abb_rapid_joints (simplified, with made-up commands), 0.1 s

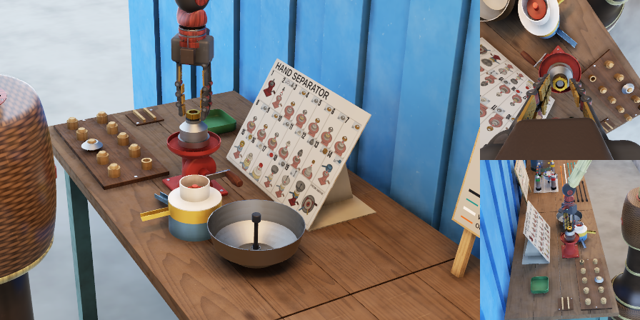R joints -10 24 37 89 0 30 140, 573 98 209, -1 0 -100, -76 64 1, 43. Torso joints 372. Camera -122 -1538 956, 40 80 -45, 90 -44 1
MoveAbsJ [-10.0,23.8,37.3,89.1,0.3,29.8,139.9], v10, fine, tool0;
g_MoveTo 43.1;
Set_torso [372.0];

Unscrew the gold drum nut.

MoveAbsJ [-10.1,23.6,37.5,89.3,0.2,29.4,139.9], v20, fine, tool0;
g_MoveTo 21.1;
